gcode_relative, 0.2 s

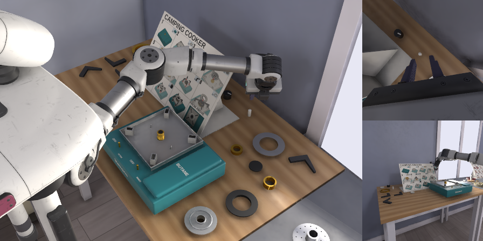R 934 -85 122, 33 32 -89, 69 -72 0, 34. Base. Camera -51 -668 1089, 51 50 -70, 69 -72 -1

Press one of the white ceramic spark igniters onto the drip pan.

G91 G1 X1.4 Y-1.5 Z-10.9 A0.4 B-0.4 C-2.0 S34.2
